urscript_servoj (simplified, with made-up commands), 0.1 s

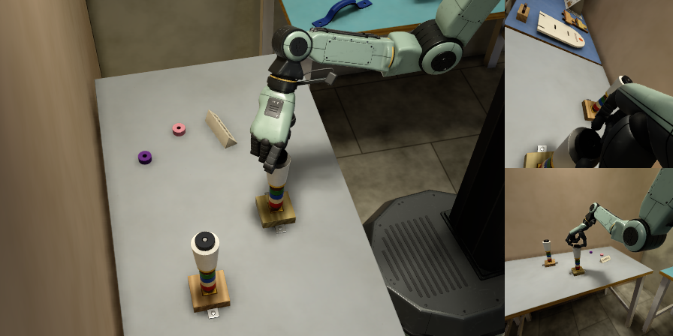R joints 6 17 90 30 -86 -54, 633 58 1007, 0 0 -100, 62 78 0, 29, tips 22 23 129, 22 89 130, 8 52 89, -14 48 80. Torso joints 832. Camera 1012 1035 2228, -20 -61 -77, -95 30 1
servoj([0.1012, 0.2992, 1.5781, 0.5286, -1.4964, -0.9354])
rq_move(191)
set_thumb([0.022, 0.023, 0.129])
set_index([0.022, 0.089, 0.130])
set_middle([0.008, 0.052, 0.089])
set_ring([-0.014, 0.048, 0.080])
set_torso([0.832])

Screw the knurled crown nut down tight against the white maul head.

servoj([0.1173, 0.3918, 1.4388, 0.6182, -1.6286, -1.2081])
set_thumb([0.022, 0.023, 0.128])
set_index([0.022, 0.088, 0.130])
